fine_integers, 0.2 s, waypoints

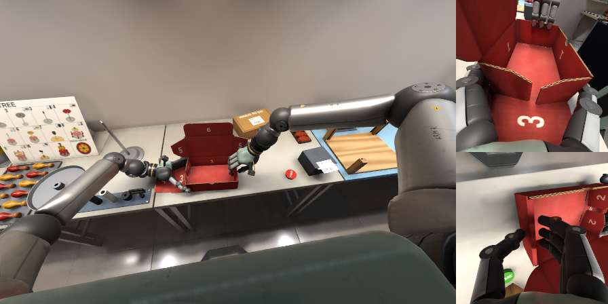R 484 -103 74, 4 41 -91, 7 91 42, 22, tips 0 -21 145, 23 19 147, 0 19 147, -23 19 147. L 514 110 39, -7 -94 -32, -100 5 7, 126, tips 0 87 138, 23 -80 144, 0 -78 145, -23 -77 144. Base. Head -9 52. Camera 130 -11 666, 61 -9 -79, -15 -99 0
48367,-10282,7429,1161,30480,6622,2243,0,-2089,14498,2303,1882,14661,0,1924,14661,-2303,1950,14678,51392,11023,3916,14241,-14288,9450,12610,0,8653,13802,2303,-7969,14405,0,-7772,14505,-2303,-7735,14440,0,0,0,-1502,9013

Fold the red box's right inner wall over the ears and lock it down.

48322,-11551,9111,1082,28783,11567,870,0,-1355,14498,2303,1130,14667,0,1168,14666,-2303,1094,14683,51406,11042,3920,14240,-14314,9466,12558,0,9717,12956,2303,-9348,13309,0,-9127,13536,-2303,-9043,13546,48,16,-4,-1477,9016
